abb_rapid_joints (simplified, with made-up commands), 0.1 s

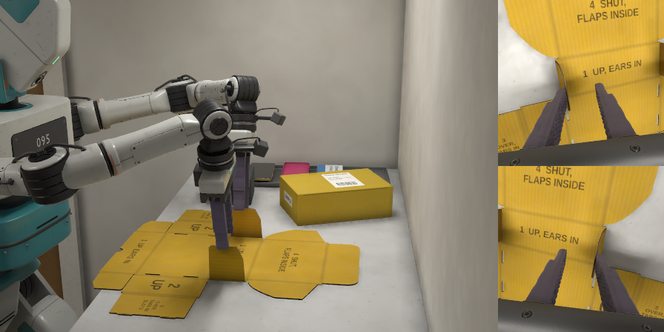R joints 95 10 -75 49 -84 97 -148, 586 -49 890, -2 24 -97, 15 -96 -24, 43. L joints 100 32 -87 74 -75 89 -127, 556 137 890, 5 -24 -97, 15 -96 25, 43. Torso joints 204. Base. Camera 1047 -1264 1411, -31 91 -28, 95 32 -1
T_ROB_R: MoveAbsJ [95.3,10.4,-75.2,49.3,-84.5,97.4,-147.8], v10, fine, tool0;
T_ROB_R: g_MoveTo 43.1;
T_ROB_L: MoveAbsJ [100.5,31.7,-86.6,74.0,-75.2,89.4,-127.1], v10, fine, tool0;
T_ROB_L: g_MoveTo 42.8;
Set_torso [203.6];
Set_base [0.0,0.0,0.0];

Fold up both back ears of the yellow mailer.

T_ROB_R: MoveAbsJ [90.2,12.6,-72.2,52.2,-81.4,92.5,-147.6], v300, fine, tool0;
T_ROB_R: g_MoveTo 44.0;
T_ROB_L: MoveAbsJ [95.4,34.6,-84.3,77.2,-73.9,81.8,-127.7], v300, fine, tool0;
T_ROB_L: g_MoveTo 43.8;
Set_torso [201.3];
Set_base [-0.1,0.0,0.0];
